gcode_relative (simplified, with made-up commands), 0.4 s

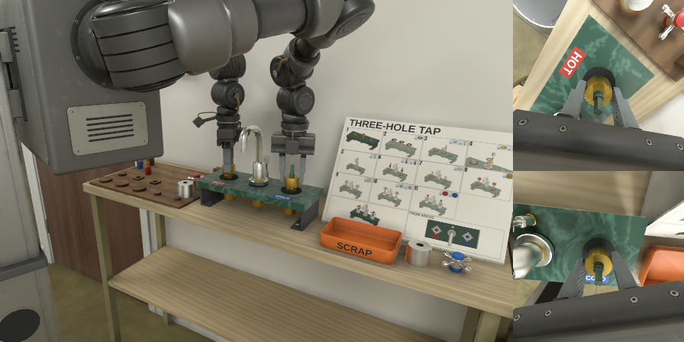R 532 -102 109, 0 0 -100, 62 -78 0, 38. L 464 89 109, 0 0 -100, 71 71 0, 38. Base. Camera -148 -742 434, 62 72 -31, 76 -65 1

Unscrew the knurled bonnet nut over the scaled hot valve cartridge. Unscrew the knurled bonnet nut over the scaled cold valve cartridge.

T1 G91 G1 X0.4 Y0.0 Z0.0 A0.0 B0.0 C19.4 S53.4
T2 G91 G1 X-0.1 Y-0.1 Z0.3 A-0.1 B-0.1 C19.6 S53.6
